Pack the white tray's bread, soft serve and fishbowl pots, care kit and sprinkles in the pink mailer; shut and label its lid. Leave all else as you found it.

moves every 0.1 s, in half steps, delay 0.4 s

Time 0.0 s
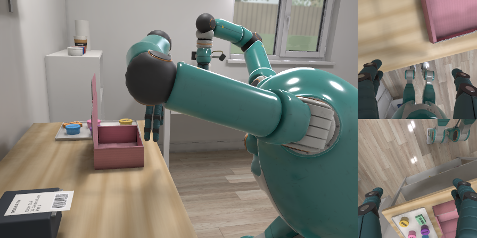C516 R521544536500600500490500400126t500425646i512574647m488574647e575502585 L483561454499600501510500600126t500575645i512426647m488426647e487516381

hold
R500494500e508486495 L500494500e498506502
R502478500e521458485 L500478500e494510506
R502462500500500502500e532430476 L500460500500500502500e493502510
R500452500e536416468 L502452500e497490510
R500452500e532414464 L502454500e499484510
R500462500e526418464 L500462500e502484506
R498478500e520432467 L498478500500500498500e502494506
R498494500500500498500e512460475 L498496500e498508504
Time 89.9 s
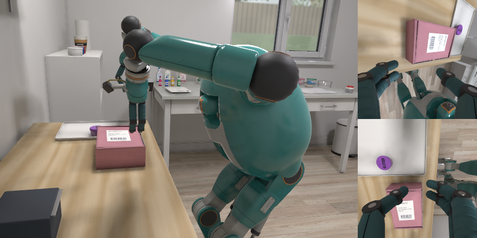C516 R452549538500600500596500526032t500475646i512525647m488524647e453501613 L468553452486585551478447582070t500544645i512457647m488458647e542515390

hold
hold
hold
hold
hold
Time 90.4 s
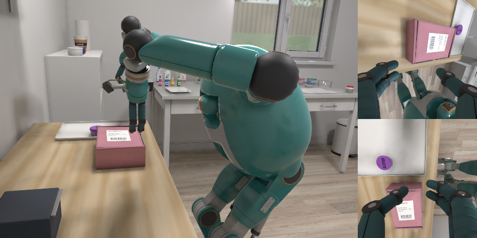C516 R452549538500600500596500526032t500475646i512525647m488524647e453501613 L468553452486585551478447582070t500544645i512457647m488458647e542515390

done
